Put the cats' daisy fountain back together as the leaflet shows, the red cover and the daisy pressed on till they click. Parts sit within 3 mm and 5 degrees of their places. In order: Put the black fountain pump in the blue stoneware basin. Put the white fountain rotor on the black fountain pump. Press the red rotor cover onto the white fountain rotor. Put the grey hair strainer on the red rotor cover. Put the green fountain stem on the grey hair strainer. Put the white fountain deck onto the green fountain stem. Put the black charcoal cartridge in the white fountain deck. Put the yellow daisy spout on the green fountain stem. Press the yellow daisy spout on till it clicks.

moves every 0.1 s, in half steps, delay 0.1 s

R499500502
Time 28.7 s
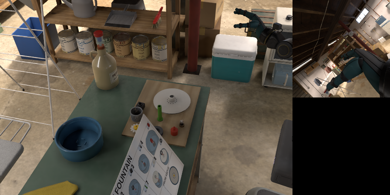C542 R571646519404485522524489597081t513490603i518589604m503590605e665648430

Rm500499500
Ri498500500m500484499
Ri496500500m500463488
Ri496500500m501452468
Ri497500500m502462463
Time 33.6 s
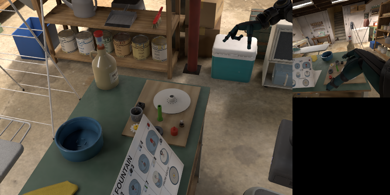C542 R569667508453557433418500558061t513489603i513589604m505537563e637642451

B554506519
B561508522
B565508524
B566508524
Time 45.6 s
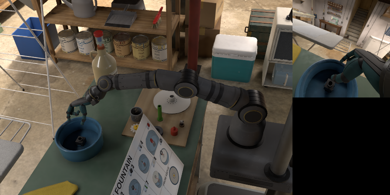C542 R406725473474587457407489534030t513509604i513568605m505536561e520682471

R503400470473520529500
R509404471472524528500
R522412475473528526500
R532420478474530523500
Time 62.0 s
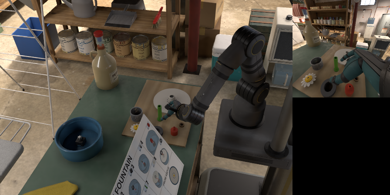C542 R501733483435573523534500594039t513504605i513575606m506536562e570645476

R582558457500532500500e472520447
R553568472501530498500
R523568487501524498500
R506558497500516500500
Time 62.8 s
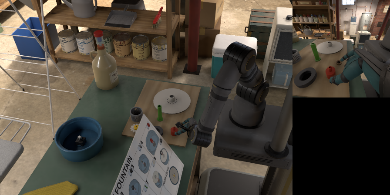C542 R515749476442572538555500584039t513504605i513575606m506536562e561652464

R499500502500500500500
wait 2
R486514509t500501500i500499500
R475528516t500503500i500496500
R468538522
R468536522t500503500i500496500
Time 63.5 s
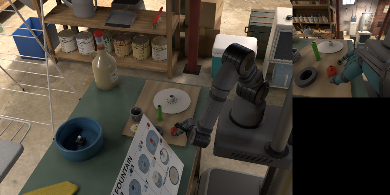C542 R513751477442572538555499584038t513505605i513574606m506536562e559653463

R478524516t500503500i500496500
Ri500496500
Rt500503500i500496500
R501500503t500503500i500495500
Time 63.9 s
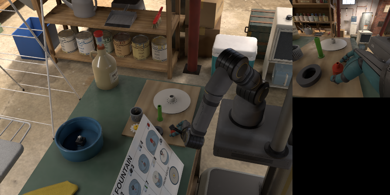C542 R509756480442572538555499584031t513508605i513568606m506536562e555656461

Rt500504500i500495500
Rt500504500i500495500
Rt500504500i500494500
Rt500504500i500494500
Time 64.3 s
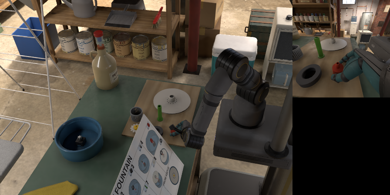C542 R509756480442572538555499584025t513512605i513563606m506536562e555656461

Rt500504500i500494500
Rt500505500i500494500
R499500502t500505500i500494500
Rt500508498i500491497
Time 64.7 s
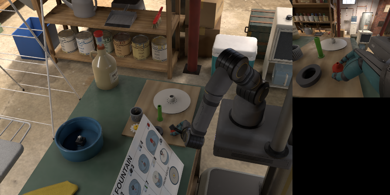C542 R509756480442572538555500584018t513516605i513557606m506536562e555656461

Rt501523493i503477491m500500498
Rt503536485i506466481m500500497
Rt504539483i507465480
Rt505539483i508464479m500500497
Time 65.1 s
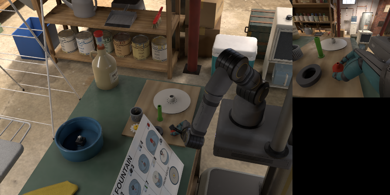C542 R509756480442572538555500584015t513517604i513555605m506536560e555656461

R499500502m500500497
hold
Rm500500497
hold
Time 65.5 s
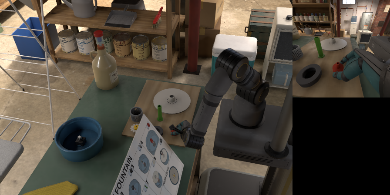C542 R509756480442572538555500584015t513518604i513555605m506536557e555656461

hold
R499480502m500500498
R498456504
R491428509499490502500
R478414516499480502500m500501499
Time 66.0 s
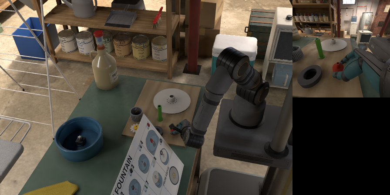C542 R509753480442572538555500584015t513518604i513555605m506537554e556655462

R450416530500470500500
R421424542500464500500
R398440552500464500500
R387452555502464501500
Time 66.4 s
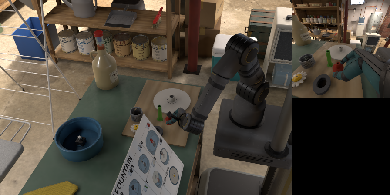C542 R502740483437573529542500591015t513518604i513555605m506537553e565648471

R382462555502464501500
R379470553502464501500
R375476547499464502500
R373480539499464502500
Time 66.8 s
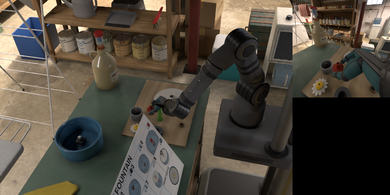C542 R482732492433573515522500598015t513518604i513555605m506537553e564647476

R370484528499462502500
R367490516501460503500
R366496501501460503500e438538494
R366502488499460502500
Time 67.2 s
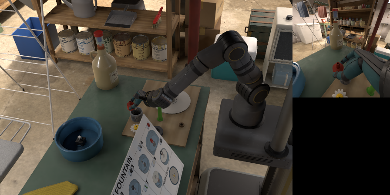C542 R457729496431572499498500600015t513518604i513555605m506537553e553652477

R370510472499462502500
R375516459499462502500
R379522447499464502500
R382526440499464502500
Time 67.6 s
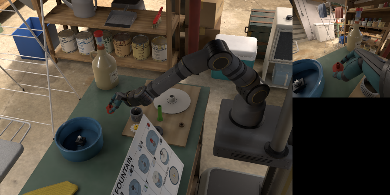C542 R438731492433572485478500598015t513518604i513555605m506537553e544658477

R385528435499466502500
R388532434499466502500
R397534438499468502500
R412536449499470502500
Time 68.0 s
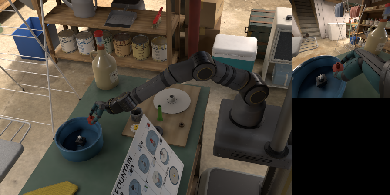C542 R416736479438573471457499590015t513518604i513555605m506537553e529677480

R440540468497476501500
R467544485497484501500
R488534496497490501500
hold
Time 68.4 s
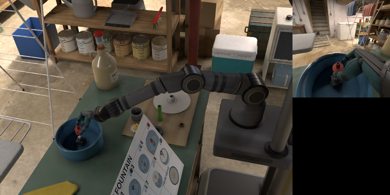C542 R406741474442573463446500584015t513518604i513555605m506537553e524689483

R500504500499498502500
hold
hold
hold
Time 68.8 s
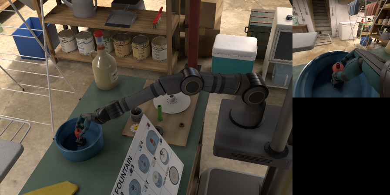C542 R406744473442572462444500583015t513518604i513555605m506537553e524690483

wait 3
R500500500
R499502497
R500506496
R500508496
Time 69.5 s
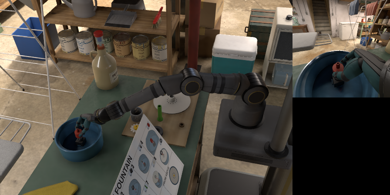C542 R406744473443572462444500583015t513518604i513555605m506537553e524691483

R500508500
R502510501
R501510503
R502512501
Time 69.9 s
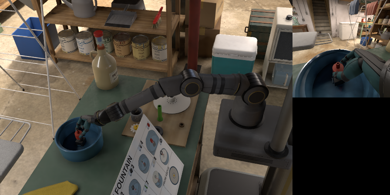C542 R406746473442572462444500583015t513518604i513555605m506537553e523692482

R500512500
R500512500
R501512503
R501510503
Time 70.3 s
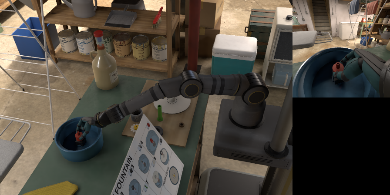C542 R406748472442572462444500583015t513518604i513555605m506537553e523693482

R501508503
hold
R502502501
hold
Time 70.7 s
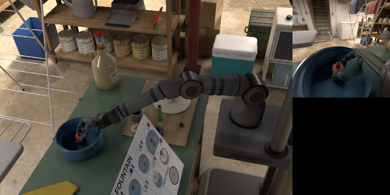C542 R406750473442572462444500583015t513518604i513555605m506537553e523694482

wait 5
R502498501
hold
hold
hold
R501500503
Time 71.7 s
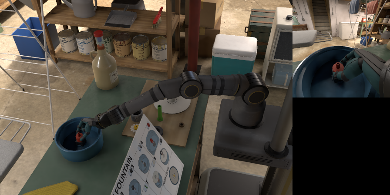C542 R406750472442572462444500583015t513518604i513555605m506537553e523694482

R501504503
R501508503
R502510501t504539482
R502514501
R502518501501500498500
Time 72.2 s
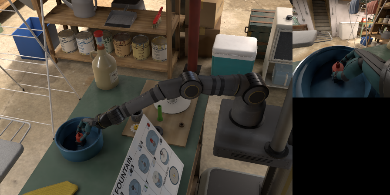C542 R406750473442572461444500583015t513518604i513555605m506537553e523694482

R502520501
R500524500
R500524500
R500524500t501538483
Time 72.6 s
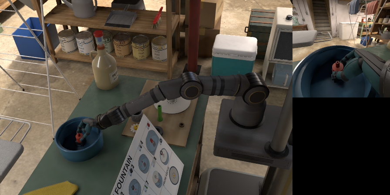C542 R406751473442572462444499583015t515519604i513555605m506537553e523695481

R500520500
R500514500t502538483
R500510500
R500504500
R500500500
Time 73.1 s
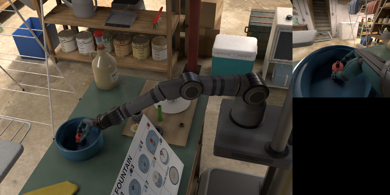C542 R406751473442572462444499583015t515518604i513555605m506537553e523695481

R500500500
hold
hold
R502500501t502527491i505474489
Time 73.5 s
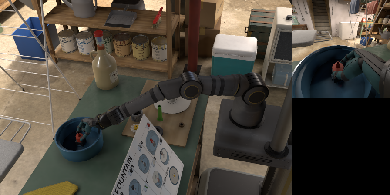C542 R406751473442572462444499583015t514518604i513555605m506537553e523694482

Rt500507499i501493499
Rt500499500i500501500
R500498500t500499500i500501500
Rt500498500i500501500
R501494503t500498500i500501500
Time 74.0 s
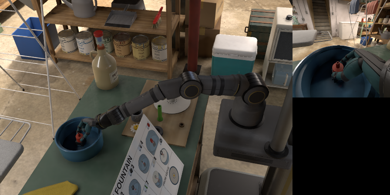C542 R406750472443573462444500583019t514516605i512558606m506537553e523694482

R508482506t500495499i500506499m500499502
R517468511500502500500t500491500i501513499m500500505
R526452516500508500500t500488500i501517500m500499506e518438491
R535444519500514500500t499485500i500518500m500499506
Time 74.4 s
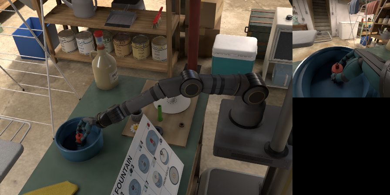C542 R407747473442573462445500583028t513510604i513566605m506537556e524688482

R558448526500524500500t499484500i500515500m499500505
R585460536500530500500i500511500
R606472547498534499500t500494500
R612478553499534497500m500500501
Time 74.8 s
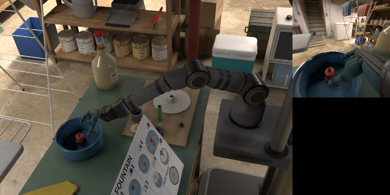C542 R415740477438572469454499589053t512494604i513584605m505536561e530677478

R614484554499536497500
R615488552501534498500
R615492552501534498500
R615496552501534498500e559450491
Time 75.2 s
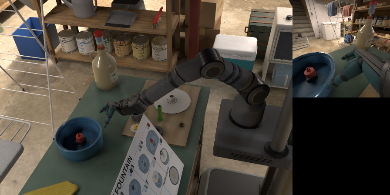C542 R437736487433572483475500597055t513493604i513584606m505536562e544660474

R613500551501536498500
R613504551501536498500
R613508551499534497500
R610512549499534497500
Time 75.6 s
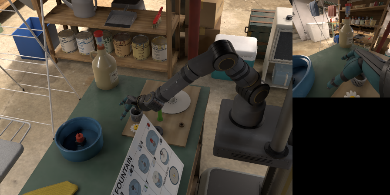C542 R454736495431572495493500600055t513493604i513584606m505536562e551655473

R598518545501532498500
R582524537501530498500
R550532524501524498500
R522536514501516498500
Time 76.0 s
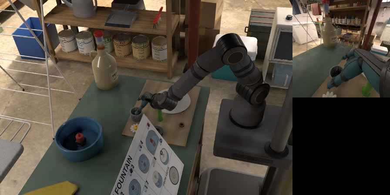C542 R471739504432573508512500599055t513493604i513584606m505536562e557650475

R502530505501510498500
hold
hold
hold
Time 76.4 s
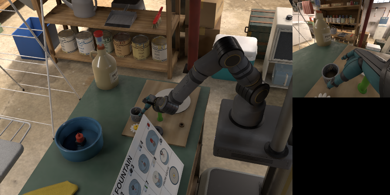C542 R474744505433573513520500598055t513493604i513584606m505536562e554653473

hold
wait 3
R486514504t500506500i500497500
R473526508500498500500i500497500
R465538511i500498500
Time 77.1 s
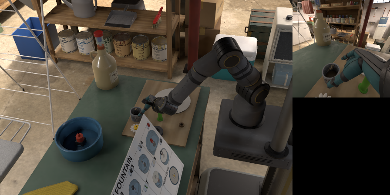C542 R472746506433573513519500598048t513497605i513580607m505536562e552654472

R466536509t500504500i500501499
R477524506t500505500i500503498
Rt500506500
R496502503t500505500i500508498
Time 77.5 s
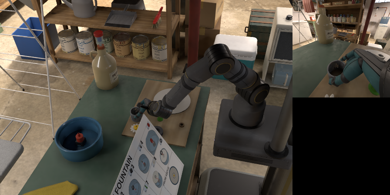C542 R468751507433573513519500598043t513501604i513577607m505536562e547658471

Rt500505500
Rt500504500
Rt500504500
Rt500504500
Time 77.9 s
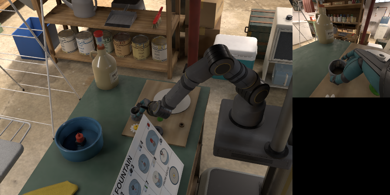C542 R467751507433573513519500598040t513507604i513583606m505536562e546658471

hold
Rt500503500
hold
Rt500502500
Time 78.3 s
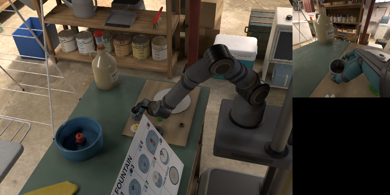C542 R468751507433573513519500598037t513510604i513584606m505536562e546658471

Rt500502500
Rt500502500
Rt500502500
Rt500502500
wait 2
Ri500498501
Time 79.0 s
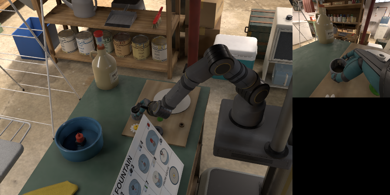C542 R468751507433573513519500598035t513513604i513584606m505536562e546658471

Rt501505500i500493502m500500498
Rt501508499i500489502m500500497
Ri500491502
Rt500508499m500500497
Rt500509499m500500497
hold
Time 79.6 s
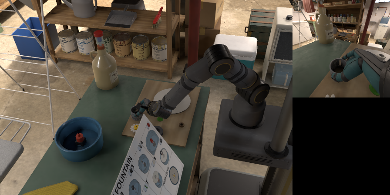C542 R468751507433573513519500598032t513514605i513580606m505537559e546658471

Rm500500497
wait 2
Ri500492501m500500498
hold
R499502502
Rt501510499m500501499
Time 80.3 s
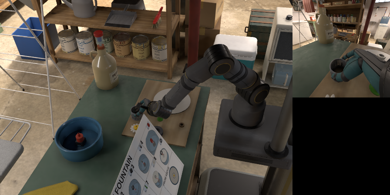C542 R468751507433573513519500598032t513514605i513579607m505537554e546658471

hold
R499500502
hold
hold
R499480502
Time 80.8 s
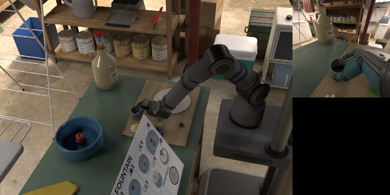C542 R467751507433573513519500598032t513514605i513580606m505538553e546659471

R497460501
R487440495499492502500
R472430485500484500500
R447428472500478500500t499509498i500492501m500500499
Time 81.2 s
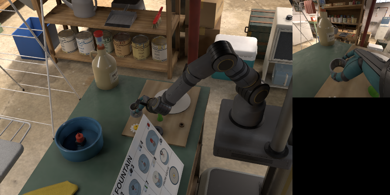C542 R466744506433573511516500599032t513514605i513580606m505538553e549656473

R428430460500474500500
R413436451500472500500
R406440448500472500500
R402448446500472500500
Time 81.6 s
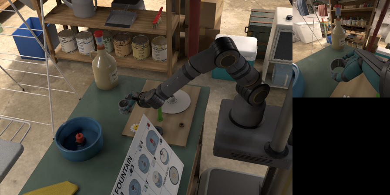C542 R452731497432574500499500600032t512514604i513580606m505538552e550654475

R400454445499472502500
R399466442499472502500
R396476440499470502500
R394490439499470502500
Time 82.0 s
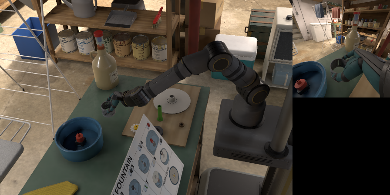C542 R435725487433574489483500599032t512514604i513580606m505538552e543660476

R393502441499470502500
R394514439499472502500
R398522441499472502500
R411536450499472502500
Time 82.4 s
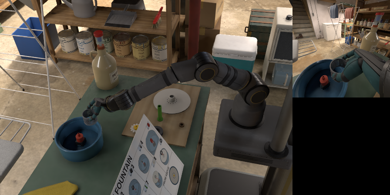C542 R416726476436574477467500594032t512514604i513580606m505538552e532674477

R429548463499474502500
R457562479499482502500t502509499
R478570491499490502500
R494566499
